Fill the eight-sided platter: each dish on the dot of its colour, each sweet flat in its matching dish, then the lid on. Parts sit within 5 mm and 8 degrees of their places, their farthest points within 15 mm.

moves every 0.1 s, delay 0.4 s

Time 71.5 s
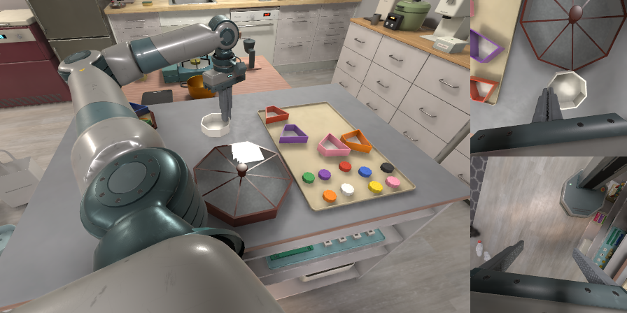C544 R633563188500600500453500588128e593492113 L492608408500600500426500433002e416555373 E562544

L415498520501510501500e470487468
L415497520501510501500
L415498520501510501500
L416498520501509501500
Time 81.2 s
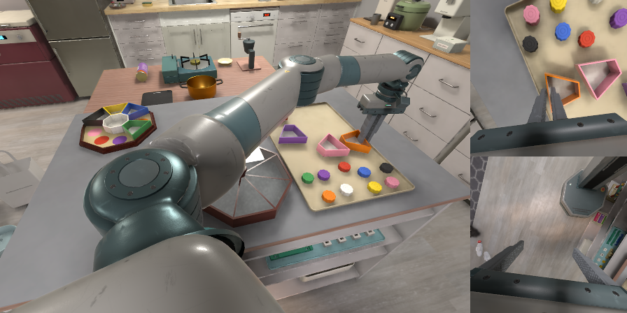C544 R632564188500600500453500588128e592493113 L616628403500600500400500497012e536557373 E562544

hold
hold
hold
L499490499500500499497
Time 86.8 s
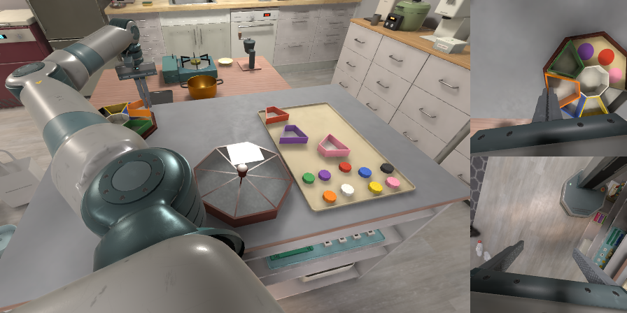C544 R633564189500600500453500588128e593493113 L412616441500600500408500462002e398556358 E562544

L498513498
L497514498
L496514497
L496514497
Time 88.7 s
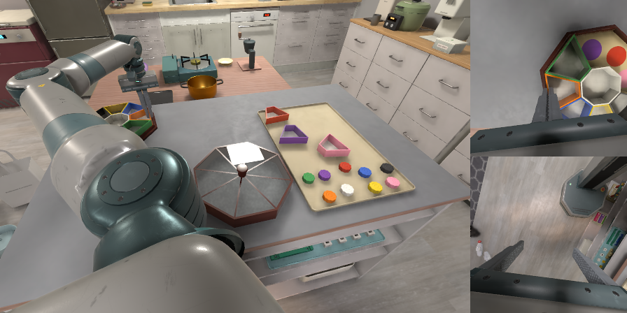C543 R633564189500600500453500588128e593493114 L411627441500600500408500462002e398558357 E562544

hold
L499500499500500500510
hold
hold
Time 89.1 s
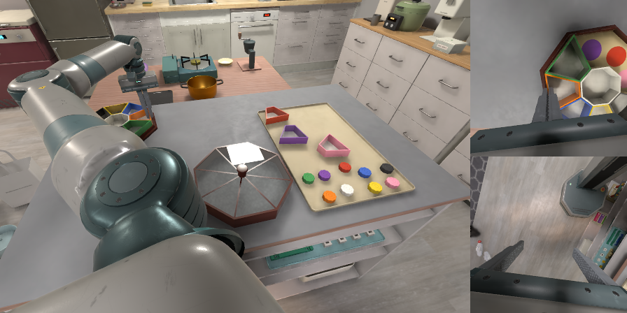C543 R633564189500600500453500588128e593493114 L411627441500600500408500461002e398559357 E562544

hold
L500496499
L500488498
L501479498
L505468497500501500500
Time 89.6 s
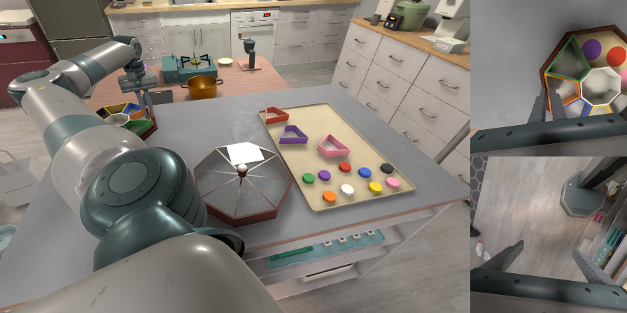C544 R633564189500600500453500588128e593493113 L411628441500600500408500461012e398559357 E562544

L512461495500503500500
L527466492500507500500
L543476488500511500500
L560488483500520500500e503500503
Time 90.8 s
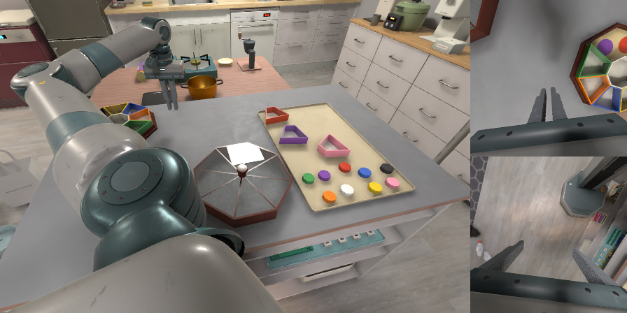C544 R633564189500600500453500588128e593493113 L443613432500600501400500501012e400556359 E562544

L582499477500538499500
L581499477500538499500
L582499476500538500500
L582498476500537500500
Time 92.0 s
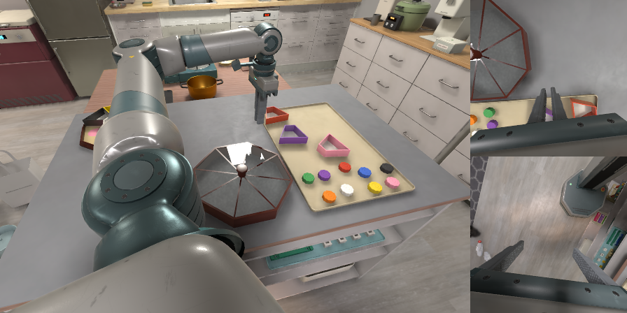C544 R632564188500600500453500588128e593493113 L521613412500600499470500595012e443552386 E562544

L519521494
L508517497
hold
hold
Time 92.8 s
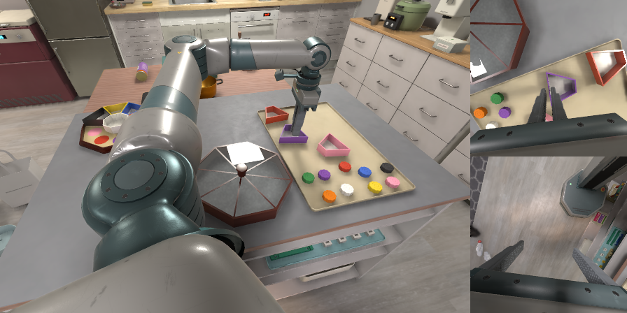C544 R632563188500600500453500588128e592493113 L553620404499600499498501600012e469552391 E562544

L499510500
L499515500
L499516499
L499514499
L499511499
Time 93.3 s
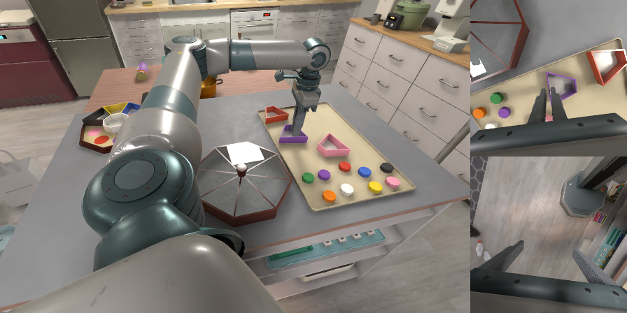C544 R632563188500600500453500588128e592493113 L553621404500600500498500600012e469552391 E562544

L499507499
hold
hold
L500499499501500499496
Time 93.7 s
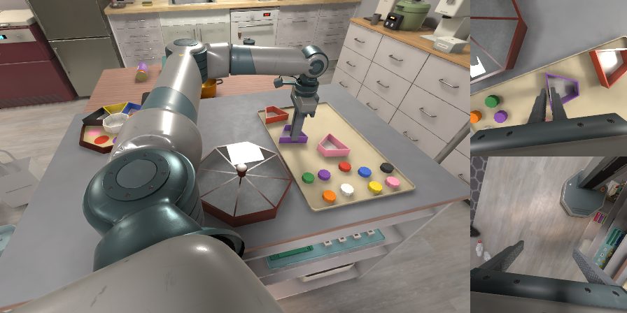C544 R632563188500600500453500588128e592493113 L553625404500600499498501600012e469554391 E562544

hold
hold
L499499500500500500497
hold
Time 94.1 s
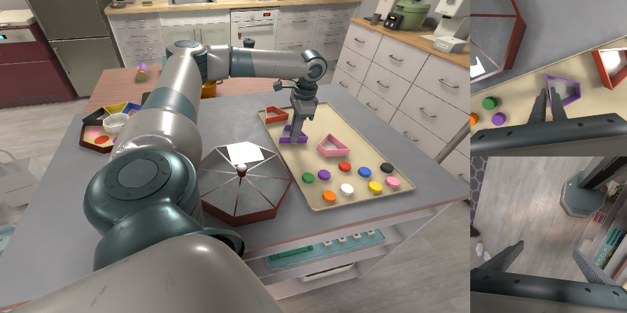C544 R632563188500600500453500588128e592493113 L553628404500600499498501600012e469555391 E562544

hold
L499499499
L499499499500500500497
hold
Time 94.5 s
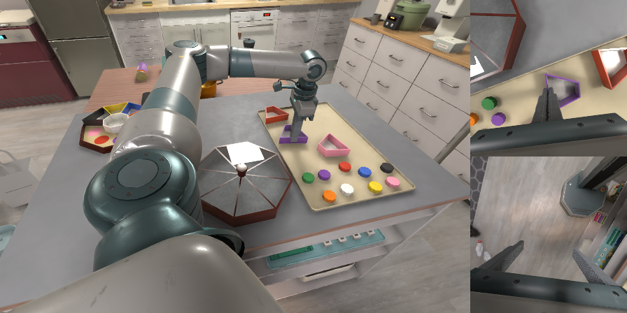C544 R632563188500600500453500588128e592493113 L553628404500600500498500600002e468555391 E562544

hold
L499489499500500500504
L499477499
L499461499
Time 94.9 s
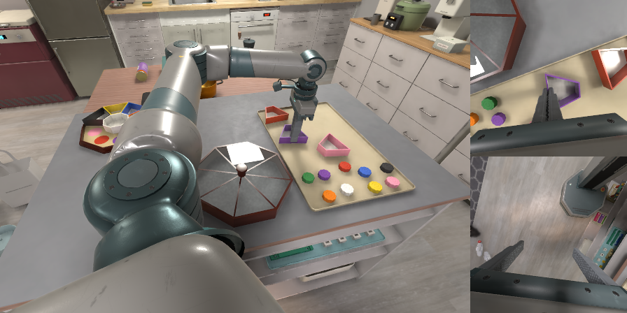C544 R632563188500600500453500588128e592493113 L553628404500600500498500600002e468555391 E562544

L495451499
L483453499e489486499
L469462499500499500500e475488497
L449477498500498500500
L433489497500496500500
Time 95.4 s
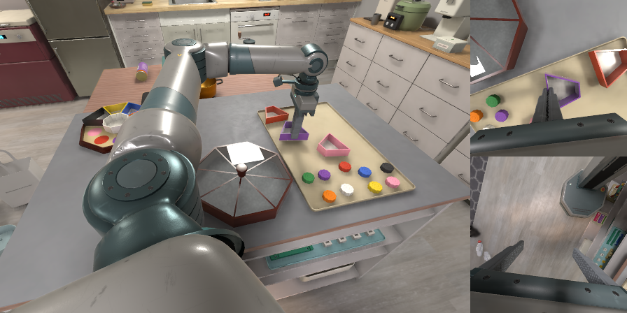C544 R632563188500600500453500588128e592492113 L552622404500600500498500600002e468553391 E562544

L421495497500495501500
L415498497499494501500
L414499497499493501500
L413499496499493501500
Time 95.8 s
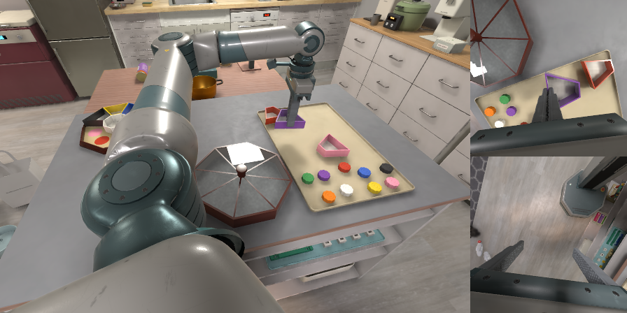C543 R632564188500600500453500588128e592493113 L544610404501600500497500600002e460550390 E562544

L413499496500493500500e428509461
L413499496500493500500e431511457
L413499496500493500500e434512454
L413499496500493501500e440513452
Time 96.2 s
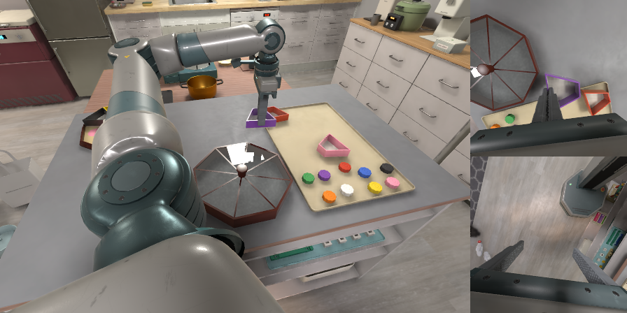C544 R632564188500600500453500588128e593493113 L518609403501600500490500600002e435552383 E562544

L413499496500493501500e444508449
L413499496500493501500e448498447
L413499496500493501500e449485443
L413499496500493501500e456482442
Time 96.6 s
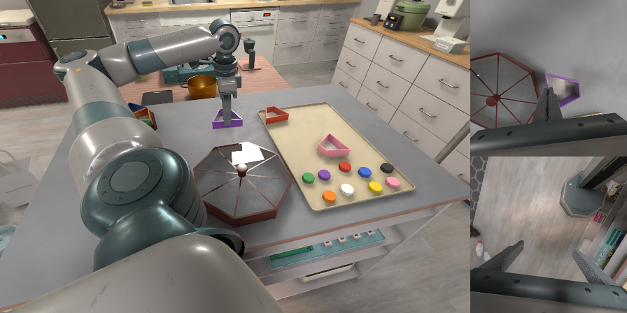C544 R633563188500600500453500588128e593493113 L490609402501600500482500598002e411555370 E562544

L413497497501493501500
L413497497501494501500
L413498497501494500500e471498448
L413499497500494500500e476501452
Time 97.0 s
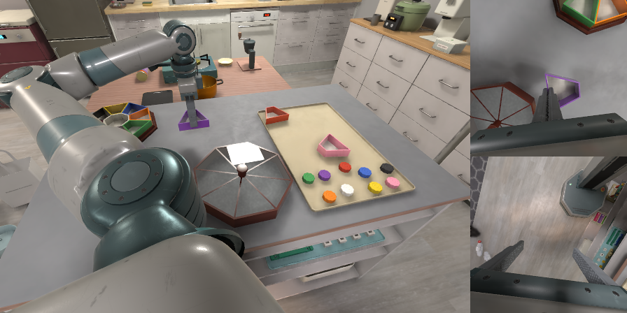C544 R633564189500600500453500588128e593493113 L461609401501600499475501597002e393556352 E562544

L413499496500494500500e481502458
L416500496500495501500e485501464
L426503496e489501472
L440508497
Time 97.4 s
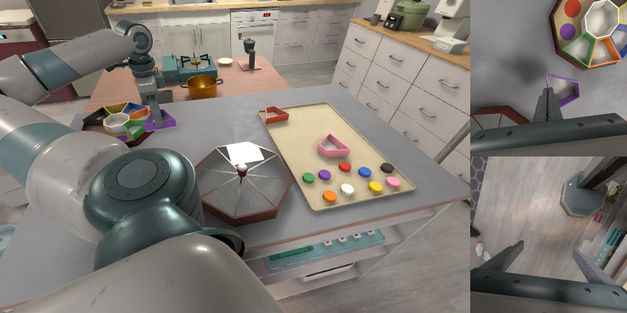C543 R633563189500600500453500588128e593492114 L436609400500600500468500595002e381552333 E562544

L460516498
L477520499
L489516499
L496509499
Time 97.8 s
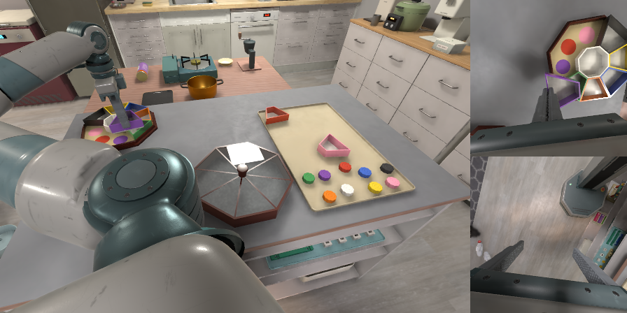C543 R633564189500600500453500588128e593493114 L405609399501600500462501593002e376553320 E562544

hold
hold
hold
hold
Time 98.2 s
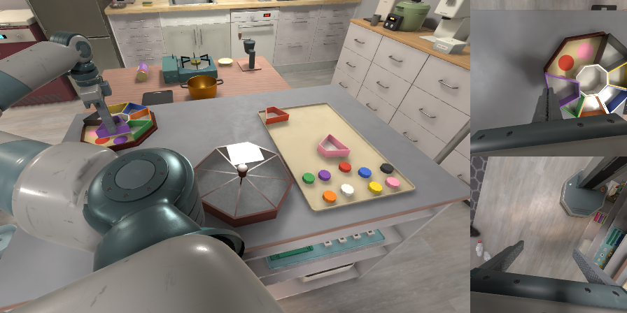C543 R633564189500600500453500588128e594493114 L395615399500600500462501592002e374555317 E562544

hold
hold
L501499500
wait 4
L500503499
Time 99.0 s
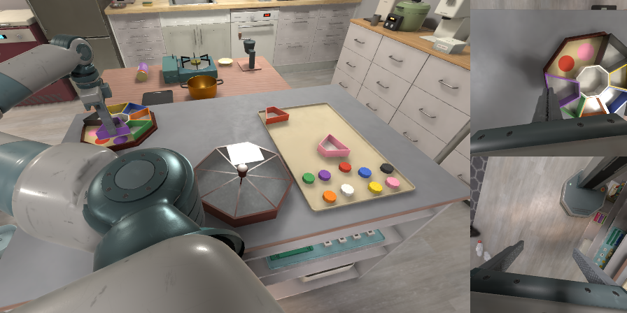C543 R633564189500600500453500588128e593493114 L395616399500600500462500592002e374555317 E562544

L500508499
L499513500
L499515501
L499515503
L499514503
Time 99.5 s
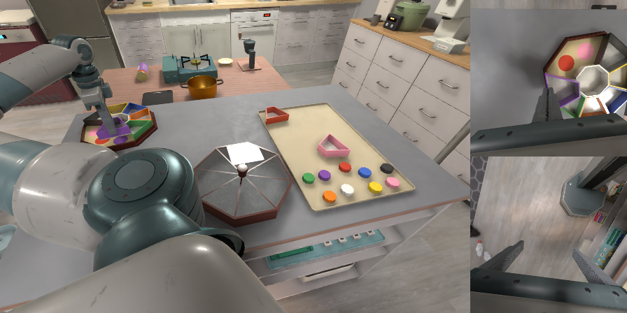C543 R633564189500600500453500588128e593493114 L395616399500600500462500592002e374555317 E562544

L499513502e501511501
L499513501e501511501
L499511500e500509498
L500508499e500505499
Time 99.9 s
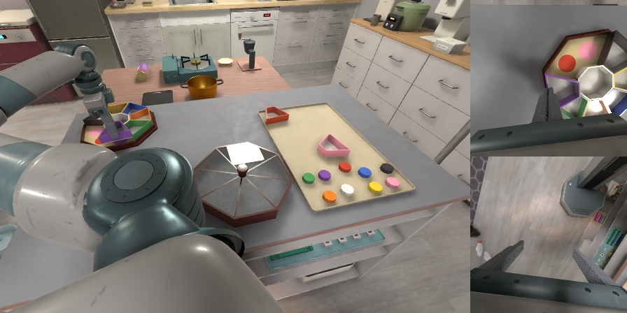C543 R633564189500600500453500588128e593493114 L394621399500600500462500592002e375557317 E562544

L500505499e500502500
hold
hold
hold
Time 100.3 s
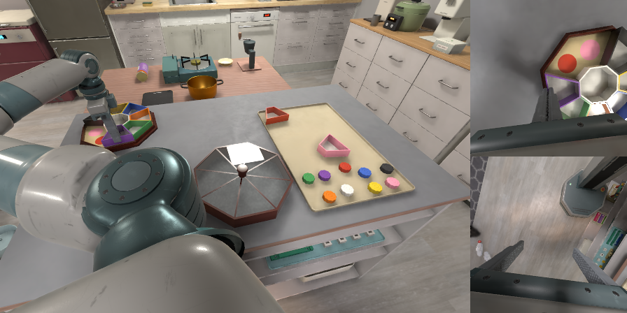C543 R633564189500600500453500588128e594493114 L394626400500600500462500592002e375561318 E562544

hold
hold
L500499499500500500510
hold
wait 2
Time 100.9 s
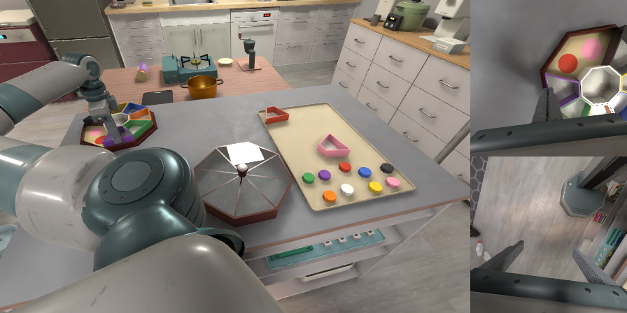C543 R633563189500600500453500588128e593493114 L394627400500600500462500592002e375561318 E562544

L500494499
L500484499
L503472500
L509463502
L522463505
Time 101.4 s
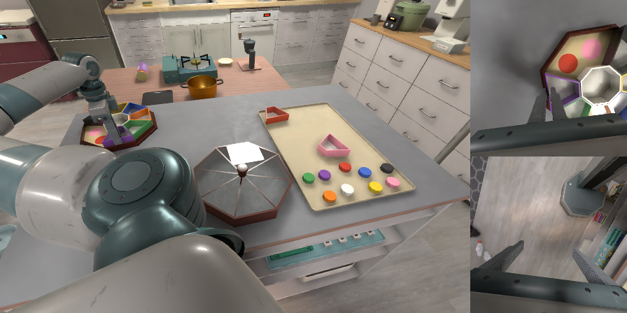C543 R633563189500600500453500588128e593493114 L394627400500600500462500592012e375561317 E562544

L539472509e507490520
L557484514e512495531
L572493518500501500500e517500540
L580497520e523499549
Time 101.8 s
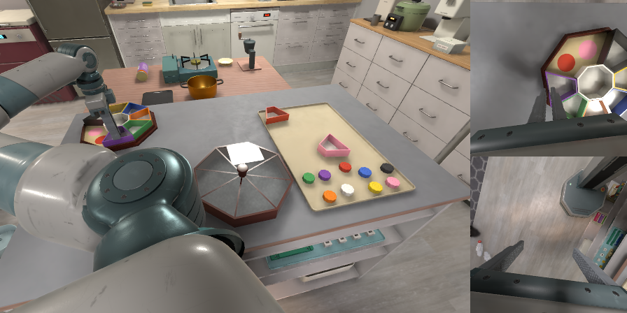C543 R633563189500600500453500588128e593492114 L395622400500600500462500592012e375557318 E562544

L584499520e527499552
L585499520500501500500e532499555
L586499519e536498556
L586499519500501499500e541498556
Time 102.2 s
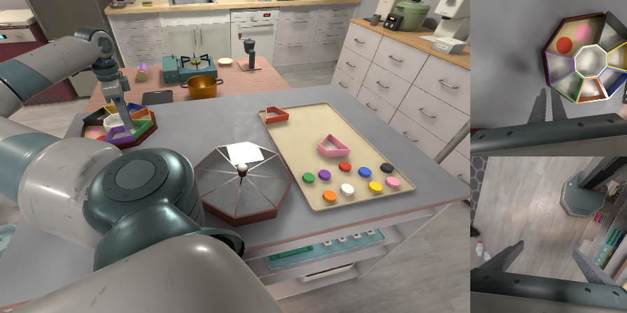C543 R633563189500600500453500588128e593492114 L411613405500600500462500593012e378554327 E562544

L585499520500501499500e545498555
L585499520500502499500e550499554
L585499520e555499553
L585499520e559499551
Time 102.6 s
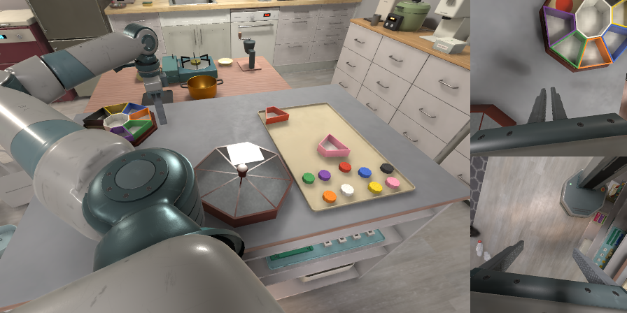C543 R633564189500600500453500588128e593493114 L439613412499600500463500593012e388554345 E562544

L585498520501501500500
L585498520
L585499520501501499500
L585499519501501499500
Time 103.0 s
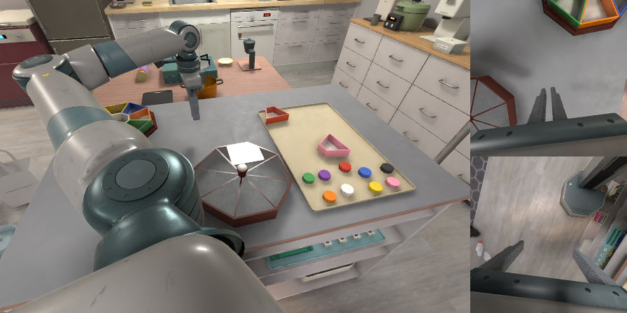C543 R633563189500600500453500588128e593492114 L467613419500600499465501594012e404553363 E562544

L585499519
L585498519501501500500
Re501500501 L584499519e583498522
L577502518501501500500
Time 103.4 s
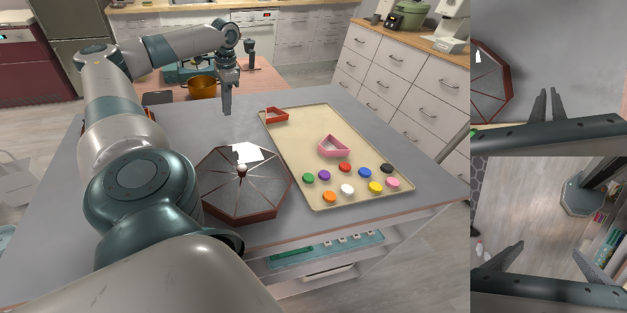C544 R633564189500600500453500588128e593493113 L495613426499600500465500594012e425553379 E562544

L565506515501501499500
L547512511
L528520507
L513520504
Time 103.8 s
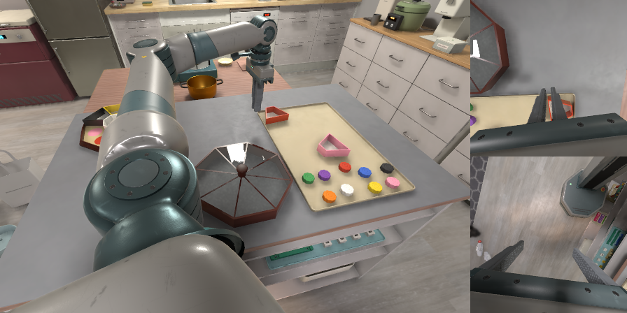C544 R632564188500600500453500588128e593493113 L520613432500600499466500594012e451553389 E562544

L505513502
L501506500
hold
hold
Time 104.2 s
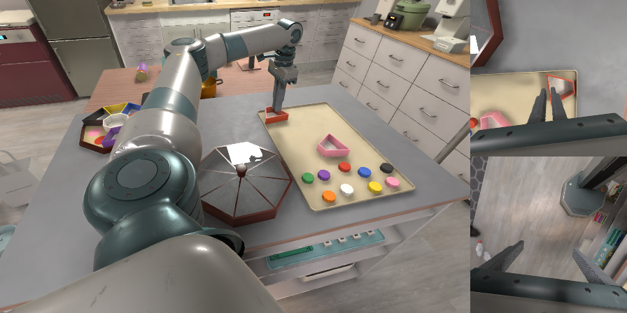C544 R632564188500600500453500588128e592493113 L541617437500600499467501594012e469553391 E562544

hold
hold
hold
L499498499
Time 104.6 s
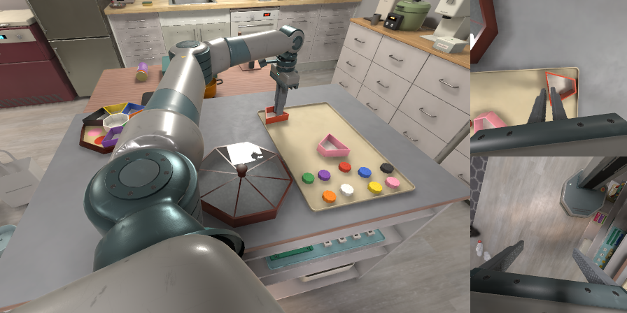C544 R632563188500600500453500588128e592493113 L543621438500600500467500594012e471555391 E562544

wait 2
L499503499
L499509499
L499514499
L499516499
L499514499
L499511499
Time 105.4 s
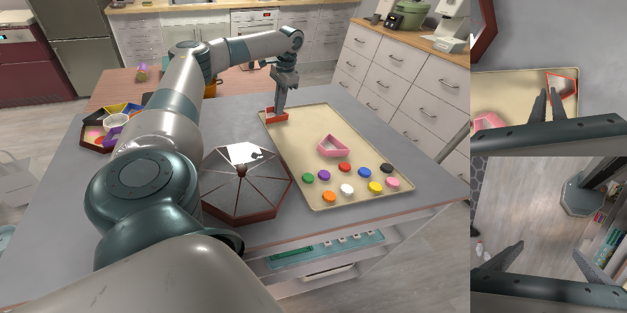C544 R632564188500600500453500588128e592493113 L543621438500600500467500594012e471555391 E562544

L499507498
hold
L500500499
L500498499500500500496
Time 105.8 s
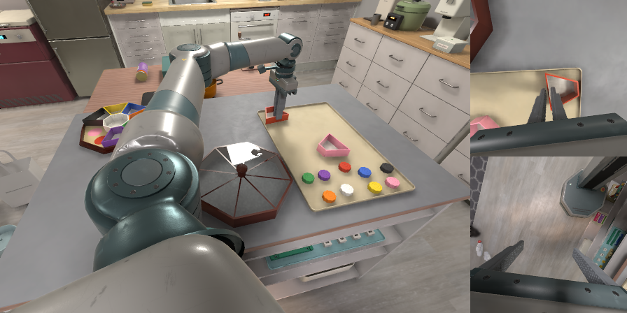C544 R632564188500600500453500588128e592493113 L542627438500600500467500594012e471557391 E562544

hold
L500498499500500500497
hold
hold
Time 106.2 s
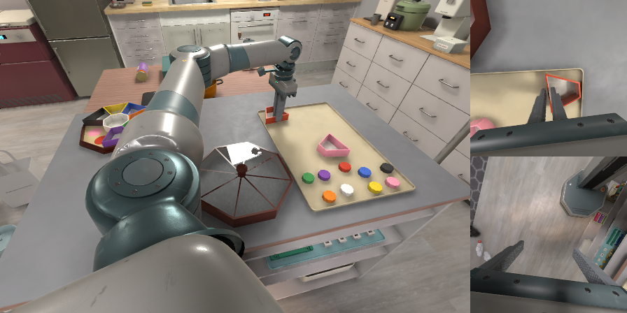C544 R632564188500600500453500588128e592493113 L542628438500600500467500594011e470557391 E562544

hold
L499488499500500500497
L499477499
L498460499e501486501
L493450497500501500504e498482500
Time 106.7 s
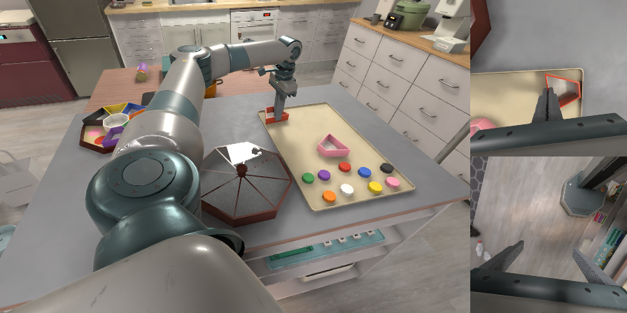C544 R632564188500600500453500588128e592493113 L542628438500600500467500594003e471557391 E562544

L482452495
L467462492500502500500
L447478488500504500500
L431489484500506500500
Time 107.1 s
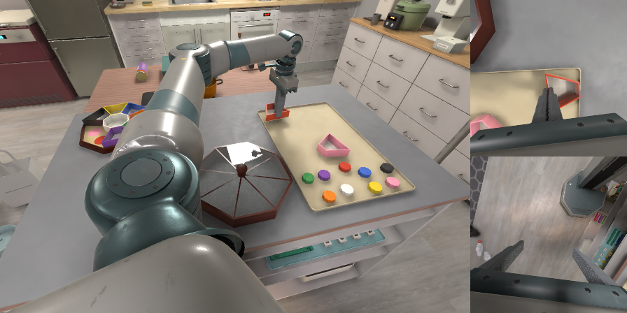C544 R632564188500600500453500588128e592493113 L542622438500600500467500594002e470556391 E562544

L419496481500509501500
L415498480500511500500
L414498480499512500500
L413499480499512500500
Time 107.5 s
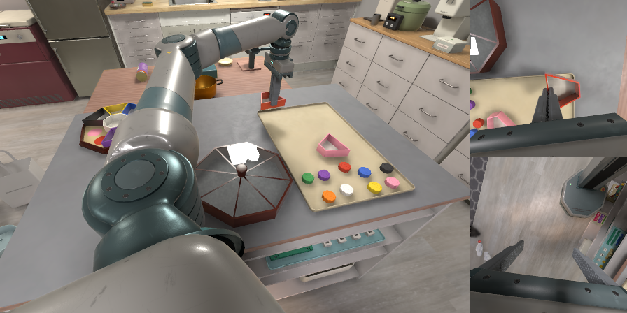C544 R632564188500600500453500588128e592493113 L533609436500600500469500595002e461551391 E562544

L413499479499512501500e430503465
Re501501502 L413498479500512501500e433505460
L413498479500512501500e436506457
L413498480500512500500e441506453
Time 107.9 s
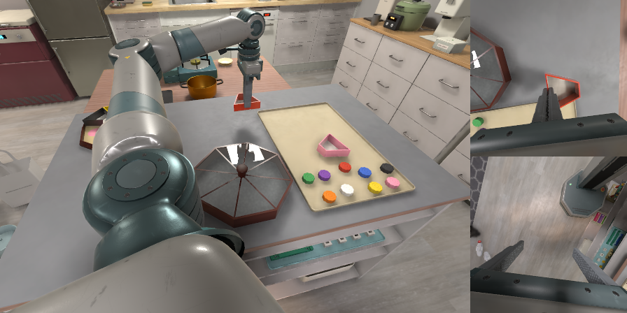C544 R632564188500600500453500588128e593493113 L507609430501600501480499598002e436552383 E562544

L413499479499512500500e445506452
L414499479499512500500e448505449
L414499479500512501500e453499449
Re500500500 L414499480500512501500e456490446
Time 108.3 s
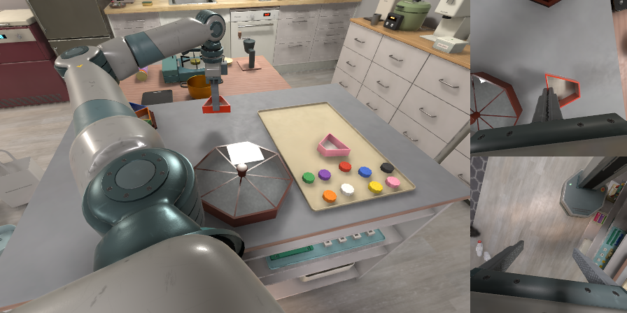C544 R633563188500600500453500588128e593493113 L479608423500600501494499600002e412553370 E562544

L413498480500512501500
L413498480500512500500
L413498480500512500500e470498450
L414498480501512500500e474500451
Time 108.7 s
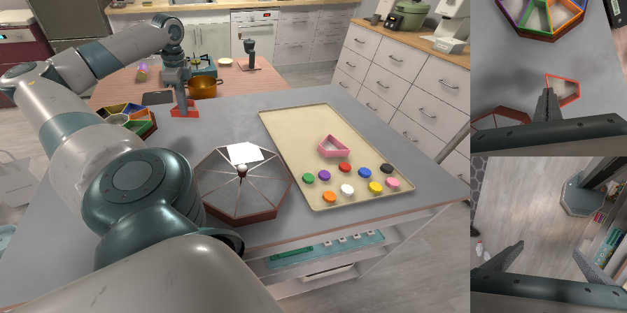C544 R633564189500600500453500588128e593493113 L450609417501600500508500600002e395555354 E562544

L414499480501512501500e478500455
L413499479501511501500e481501457
L414498479500509501500
L416500480500507501500
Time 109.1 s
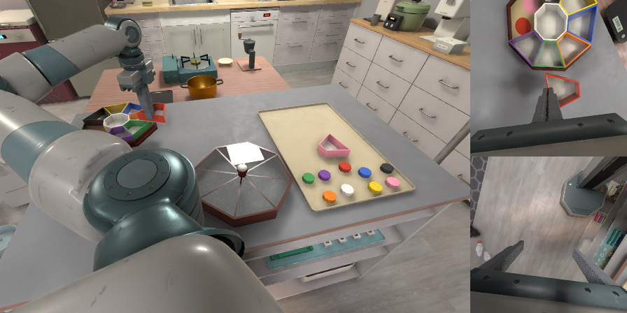C543 R633564189500600500453500588128e593493114 L422609411501600500522500598002e383552336 E562544

L426503483500505501500
L439508486
L459515490
L477520494
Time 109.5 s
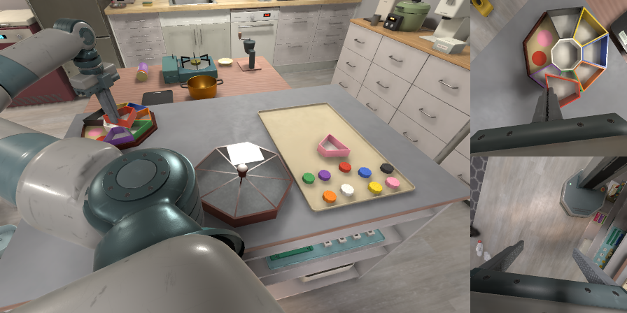C543 R633564189500600500453500588128e593493114 L394609404501600500534500594002e376553322 E562544

L490517497
hold
hold
L500499499
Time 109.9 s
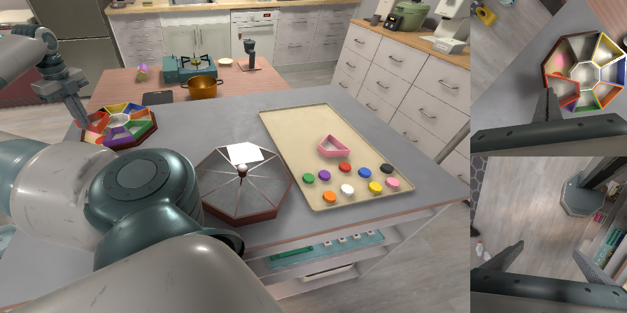C543 R633564189500600500453500588128e594493114 L372611399501600500538500593002e374553315 E562544

hold
hold
L500504499
L500509499
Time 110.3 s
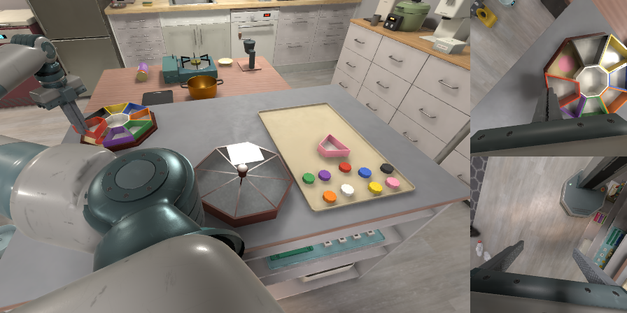C543 R633564189500600500453500588128e594493114 L369616399500600500538500593002e374555314 E562544

L501513500
L501515502
L501514503
L501514503e501510503
L501514502e501511501
